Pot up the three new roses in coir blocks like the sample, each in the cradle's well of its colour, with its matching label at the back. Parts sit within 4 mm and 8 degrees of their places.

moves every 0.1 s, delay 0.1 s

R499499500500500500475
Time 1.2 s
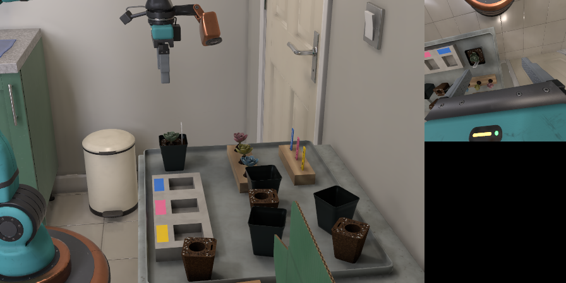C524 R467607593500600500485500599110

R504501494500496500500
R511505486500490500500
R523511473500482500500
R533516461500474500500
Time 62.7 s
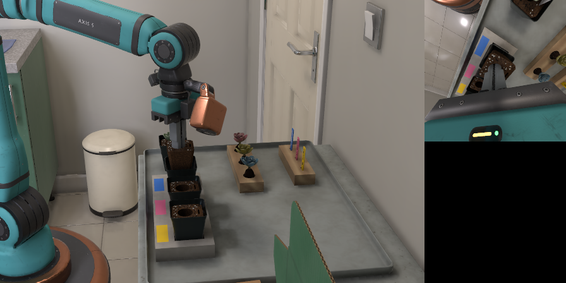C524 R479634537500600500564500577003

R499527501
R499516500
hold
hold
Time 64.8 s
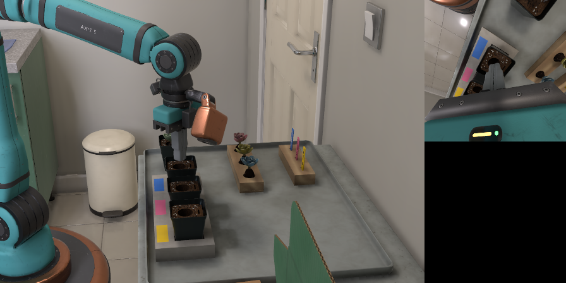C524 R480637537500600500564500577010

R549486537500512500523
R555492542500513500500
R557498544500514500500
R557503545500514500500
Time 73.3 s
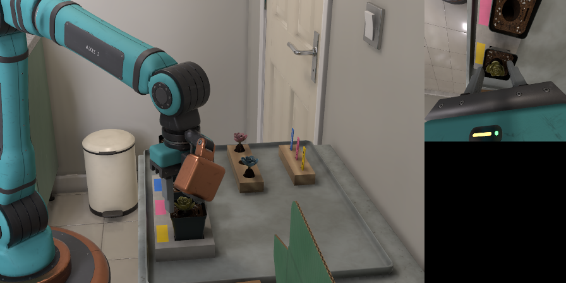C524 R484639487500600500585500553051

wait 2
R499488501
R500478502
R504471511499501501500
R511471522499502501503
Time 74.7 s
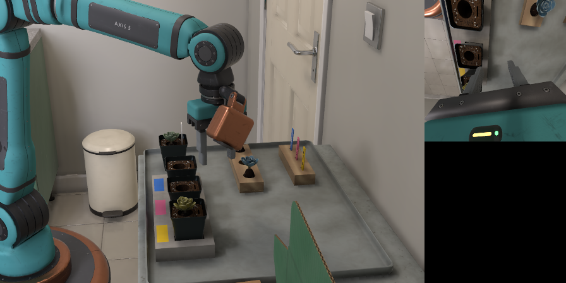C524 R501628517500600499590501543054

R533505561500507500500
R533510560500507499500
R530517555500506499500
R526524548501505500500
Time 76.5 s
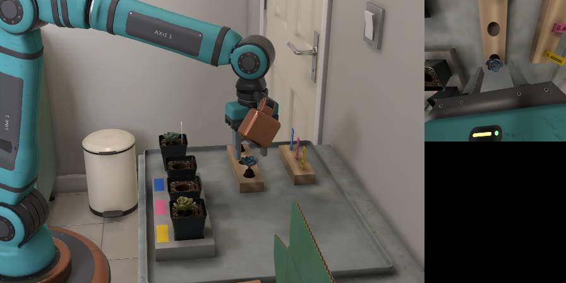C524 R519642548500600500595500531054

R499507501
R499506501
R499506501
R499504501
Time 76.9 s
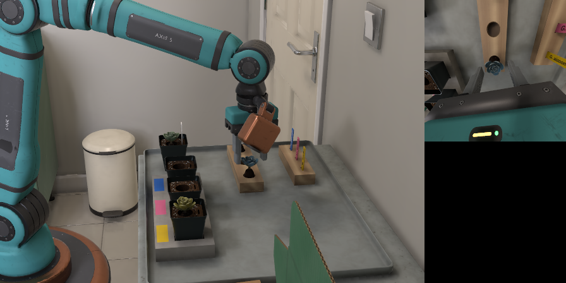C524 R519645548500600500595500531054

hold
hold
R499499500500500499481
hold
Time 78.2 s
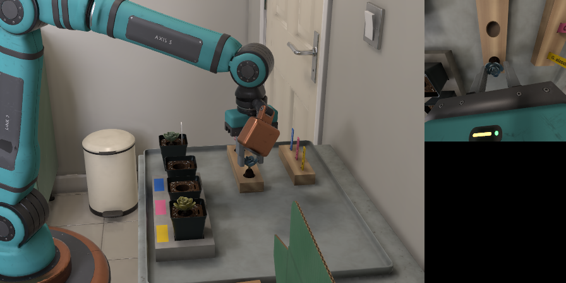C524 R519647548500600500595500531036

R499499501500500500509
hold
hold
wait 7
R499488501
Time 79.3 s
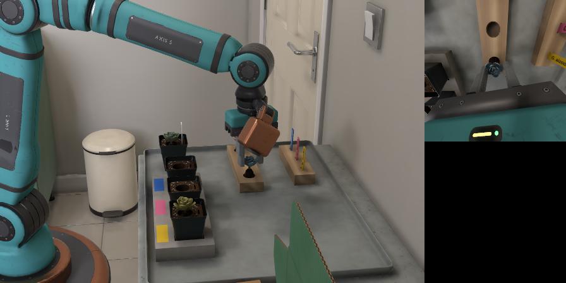C524 R519647548500600500595500531036

R498476501
R495459500
R490447498
R480444495
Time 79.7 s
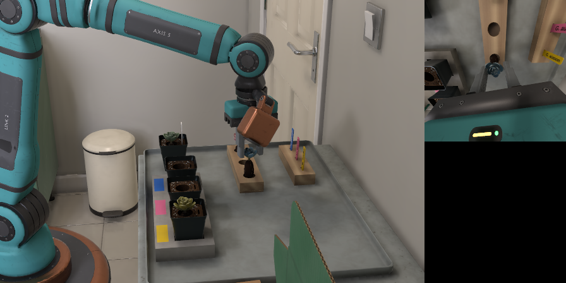C524 R519639548500600500595500531036

R470447492
R457457489
R447469487
R439482485
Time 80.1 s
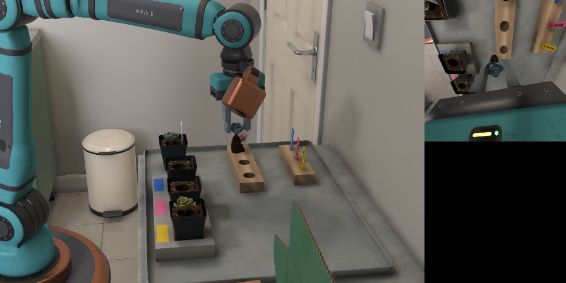C524 R509623545500600500595500531036

R436492484
R437500484
R442506485
R454511488
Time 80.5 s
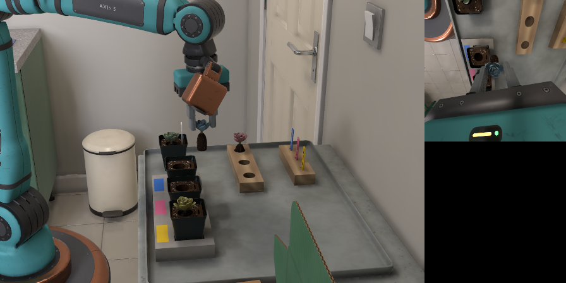C524 R490621540501600500595499531036

R468513492
R482510496
hold
hold
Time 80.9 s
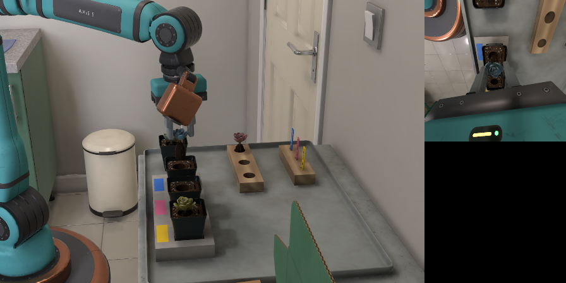C524 R480625537500600500595500531036

hold
hold
R499503501
R499510501
R499523501
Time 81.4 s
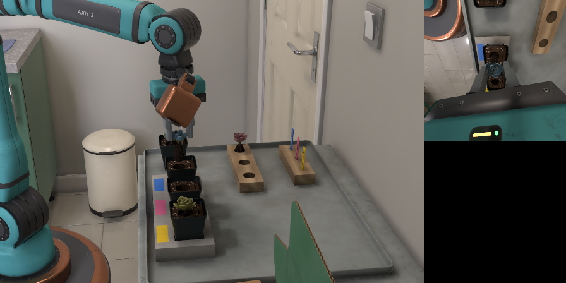C524 R479626537500600500595500531036

R499533501
R498534501
R499529501
R498517500
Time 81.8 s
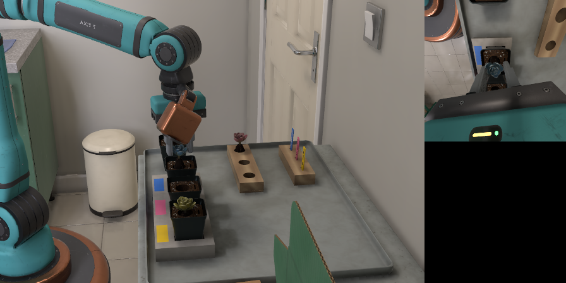C524 R479635537500600500595500531036

R499508500
hold
hold
R499499501
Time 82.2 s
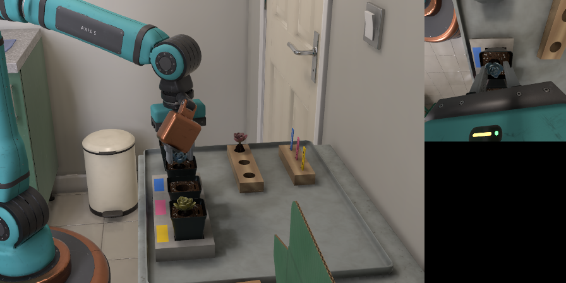C524 R479639537500600500595500531036

hold
R499499501500500500516
hold
hold
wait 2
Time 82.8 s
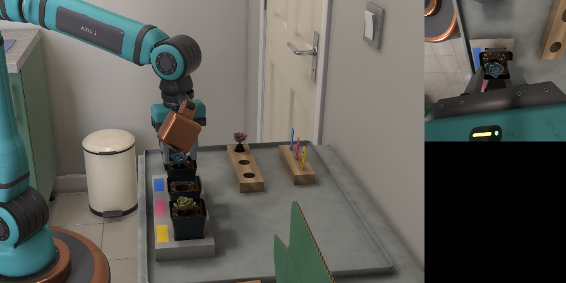C524 R479639537500600500595500531052

hold
R499488501
R500477502
R506468510500502500500
R514467521500504500503
R526473535500506500500
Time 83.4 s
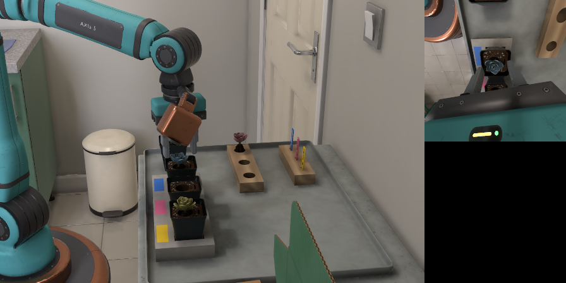C524 R480634538500600500595500531052

R534480545500507500500
R539488552500509500500
R541493555500509500500
R542497557500510500500
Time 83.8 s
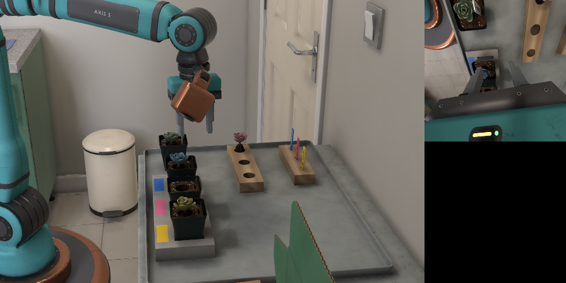C524 R490627550500600500597500524055

R542501557500510500500
R542506556500510499500
R540513554501509499500
R536522548501508499500
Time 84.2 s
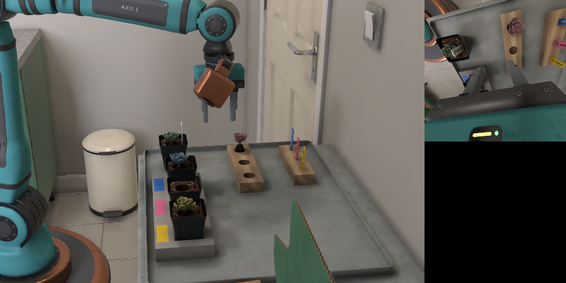C524 R503627567499600499599501513055

R530530540501507500500
R520533527
R511530515
R503519507
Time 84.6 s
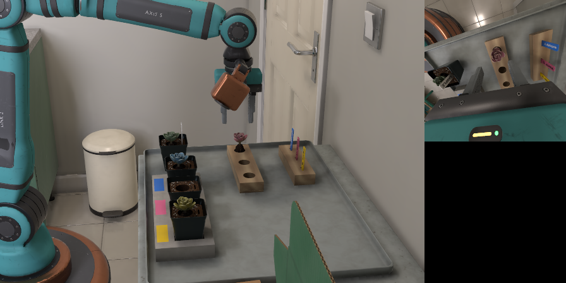C524 R514635581499600499600501505055

R500509502
R499503501
hold
hold
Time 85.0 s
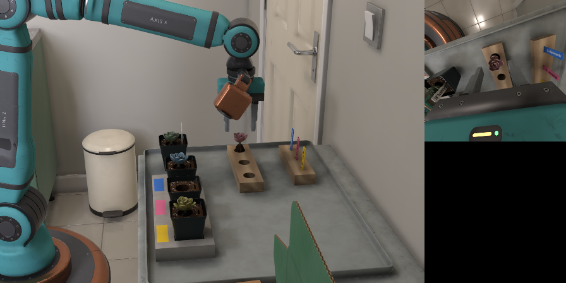C524 R515640583500600500600500504055

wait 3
R499499500
hold
hold
R499500500
R500502500
R500505499500501499500
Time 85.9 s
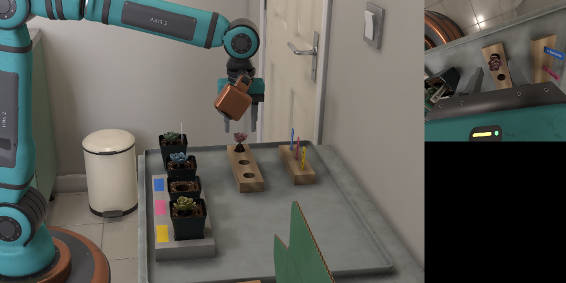C524 R515641582500600500600500504055

R500506500
R499507500
R499506500500500500500
R499507500
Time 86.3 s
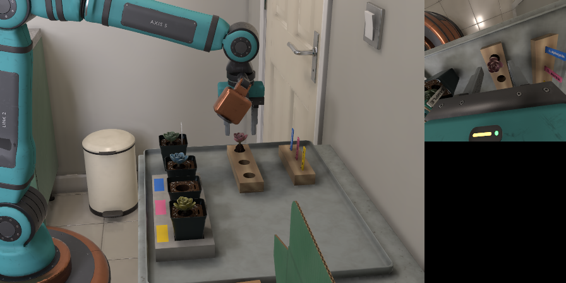C524 R515643582500600500600500504055

R499507500
R499507501
R499506501
R499504501
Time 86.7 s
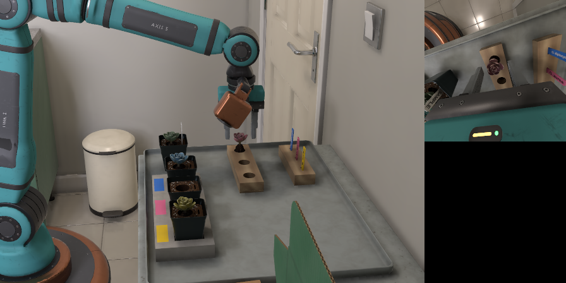C524 R515646582500600500600500504055

hold
hold
R499499500500500500478
hold
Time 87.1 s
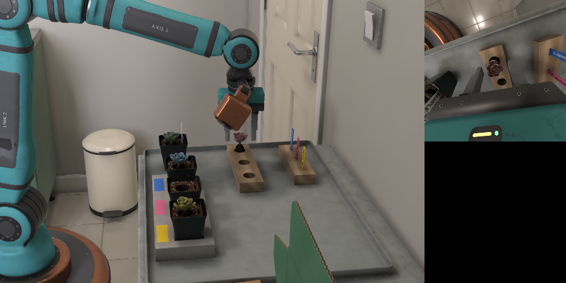C524 R515647582500600500600500504051

hold
hold
hold
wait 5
R499488500
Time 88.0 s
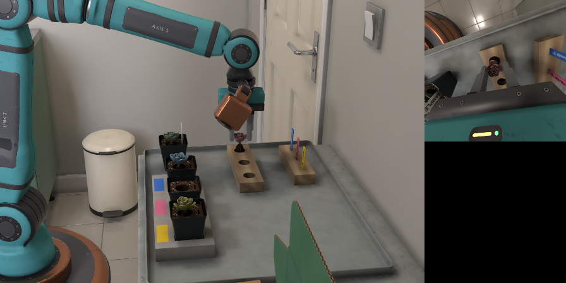C524 R515647582500600500600500504033

R498475499
R497458495
R494447489
R489444478
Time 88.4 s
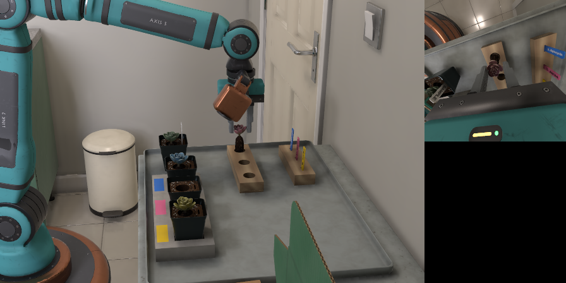C524 R515639581500600500600500504033

R483448466
R477458454
R474468447
R472478442
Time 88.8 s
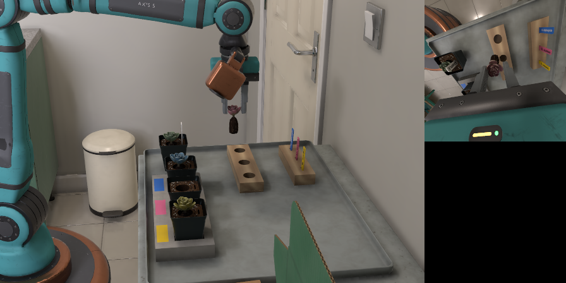C524 R510623571500600500600500504033

R471484439
R469490438
R469495437
R469498437
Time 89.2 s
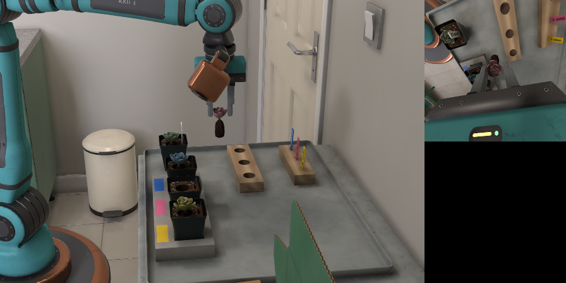C524 R501618551500600501600500504033

R469500437
R469502437
R470504438
R471508440
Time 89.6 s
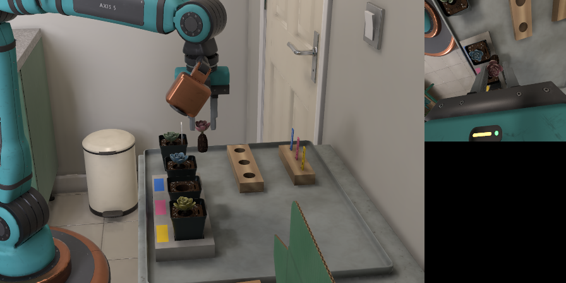C524 R491619531500600501600500504033

R473512445
R478515457
R485516471
R491512484
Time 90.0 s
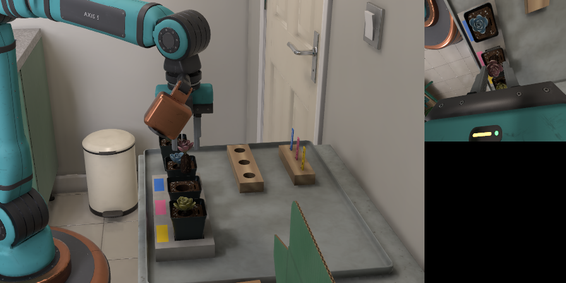C524 R483623514500600501600500504033

hold
hold
hold
R499499501
hold
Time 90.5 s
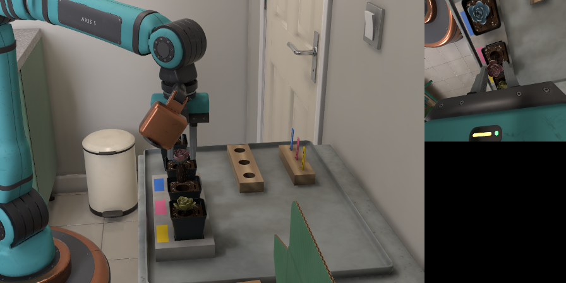C524 R482625512500600500600500504033

hold
hold
hold
R499499502
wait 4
R499503500
R499509501
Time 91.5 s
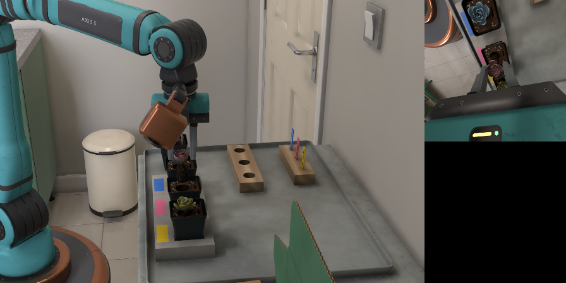C524 R482625512500600500600500504033

R499522501
R499532501
R499534501
R499529500
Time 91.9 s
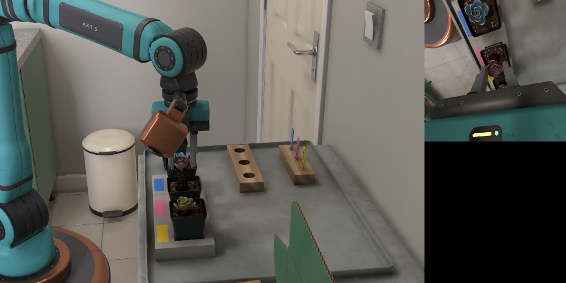C524 R482631512500600500600500504033

R499517501
hold
hold
hold
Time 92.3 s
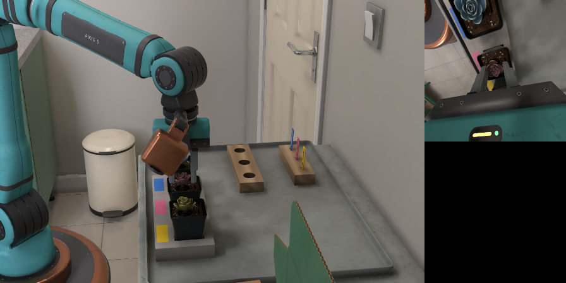C524 R482639512500600500600500504033

hold
R499499500500500499516
hold
hold
hold
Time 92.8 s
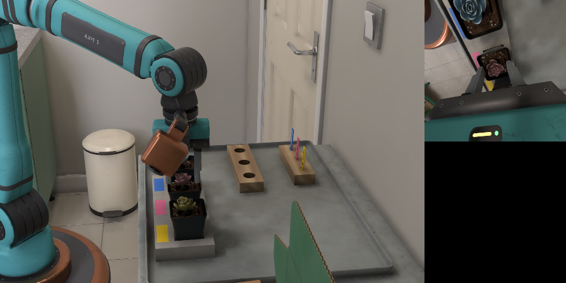C524 R482639512500600500600500504049

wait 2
R499486501
R499473501500500501500
R499453502
R500440503500500501467
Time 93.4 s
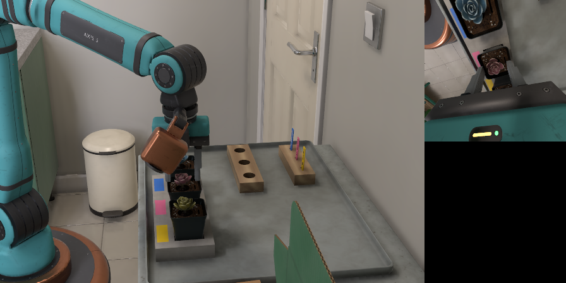C524 R482636512500600500600500504049

R504433507
R509433512
R519448523500499500500
R529465533
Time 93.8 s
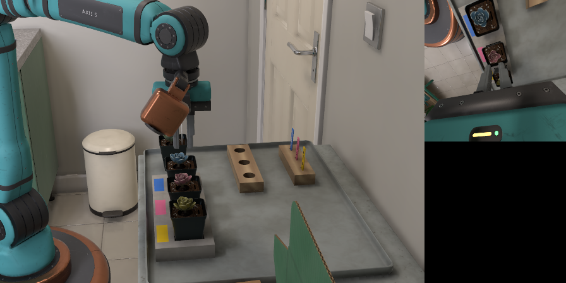C524 R483617513500600500600500504016

R538482543
R545492550500499500500
R548497554500498499500
R549498556
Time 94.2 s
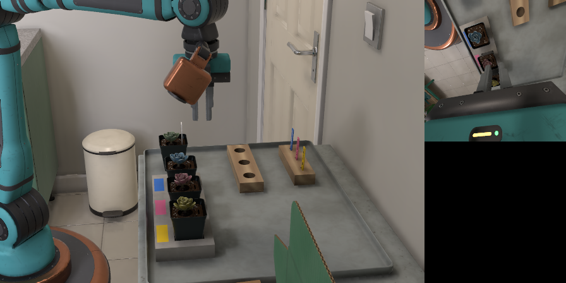C524 R494608525499600500600501505016

R549499556501498499500
R549499556
R549500556501498500500
R549502556
